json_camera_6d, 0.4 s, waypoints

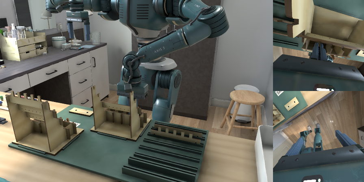R -281 -266 1131, 0 93 37, -79 -22 57, 110. L -15 84 908, 0 93 37, -93 -14 35, 3. Base. Camera 487, -1 -93 -38
{"right": {"position": [-0.281, -0.266, 1.131], "rotation": [-0.610, 0.296, -0.735, -0.792, -0.224, 0.567], "gripper": 0.110}, "left": {"position": [-0.015, 0.084, 0.908], "rotation": [-0.380, 0.342, -0.860, -0.925, -0.140, 0.353], "gripper": 0.003}, "base": [0.000, 0.000, 0.000]}

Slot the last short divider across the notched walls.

{"right": {"position": [-0.281, -0.266, 1.131], "rotation": [-0.610, 0.297, -0.735, -0.792, -0.224, 0.567], "gripper": 0.110}, "left": {"position": [-0.014, 0.084, 0.909], "rotation": [-0.379, 0.343, -0.859, -0.925, -0.131, 0.356], "gripper": 0.017}, "base": [0.000, 0.000, 0.000]}
